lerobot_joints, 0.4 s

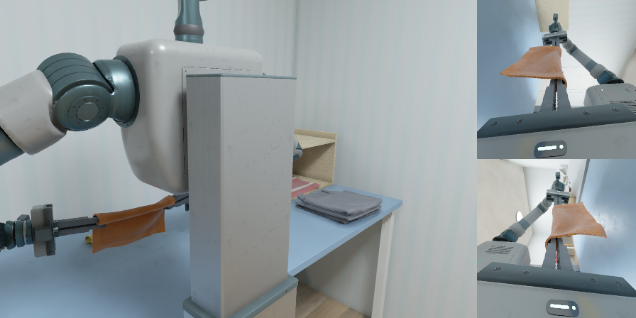R joints 28 57 -70 106 -26 59 -22, 338 -117 175, -29 96 1, -8 -2 -100, 5. L joints 33 56 -74 106 -27 57 -21, 342 104 177, -32 -95 -2, 7 -5 100, 5. Torso joints 832. Base. Camera -556 467 563, 68 -70 -22, -71 -70 1
{"right_j1.pos": 28.2, "right_j2.pos": 57.2, "right_j3.pos": -69.9, "right_j4.pos": 105.5, "right_j5.pos": -26.0, "right_j6.pos": 59.3, "right_j7.pos": -22.5, "right_grip.pos": 4, "left_j1.pos": 32.7, "left_j2.pos": 56.3, "left_j3.pos": -74.1, "left_j4.pos": 106.2, "left_j5.pos": -26.8, "left_j6.pos": 57.4, "left_j7.pos": -20.6, "left_grip.pos": 4, "t1.pos": 832.2, "forward.pos": 0.0, "left.pos": 0.0, "turn_left.pos": 0.0}

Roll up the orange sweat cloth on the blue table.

{"right_j1.pos": 26.8, "right_j2.pos": 58.1, "right_j3.pos": -67.2, "right_j4.pos": 108.3, "right_j5.pos": -33.7, "right_j6.pos": 55.7, "right_j7.pos": -34.7, "right_grip.pos": 4, "left_j1.pos": 32.1, "left_j2.pos": 57.9, "left_j3.pos": -72.7, "left_j4.pos": 109.5, "left_j5.pos": -33.7, "left_j6.pos": 52.6, "left_j7.pos": -33.8, "left_grip.pos": 3, "t1.pos": 831.5, "forward.pos": 0.2, "left.pos": -0.1, "turn_left.pos": 0.0}
